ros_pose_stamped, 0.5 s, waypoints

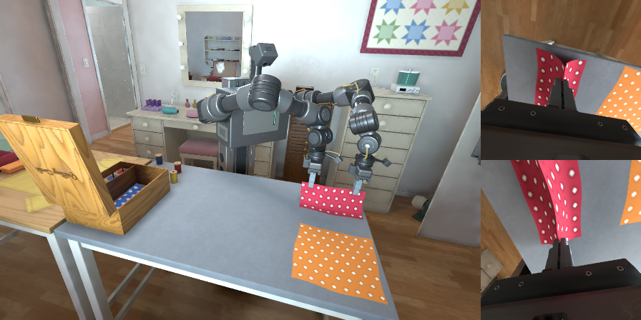R 499 21 88, 0 0 -100, 71 -70 0, 2. L 621 146 88, 0 0 -100, 71 -70 0, 2. Base. Camera 1104 -668 590, -79 45 -42, 48 88 3
right_pose: {position: {x: 0.4992, y: 0.0211, z: 0.0883}, orientation: {x: 0.923, y: 0.384, z: 0.001, w: 0.001}}
right_gripper: {position: 0.0019}
left_pose: {position: {x: 0.6209, y: 0.1459, z: 0.0881}, orientation: {x: 0.922, y: 0.387, z: 0.000, w: 0.000}}
left_gripper: {position: 0.0019}
base: {forward: 0.0000, left: 0.0000, turn_left: 0.000}

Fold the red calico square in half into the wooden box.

right_pose: {position: {x: 0.4982, y: 0.0213, z: 0.1609}, orientation: {x: 0.923, y: 0.384, z: 0.000, w: 0.002}}
right_gripper: {position: 0.0000}
left_pose: {position: {x: 0.6198, y: 0.1454, z: 0.1608}, orientation: {x: 0.923, y: 0.385, z: 0.000, w: -0.003}}
left_gripper: {position: 0.0000}
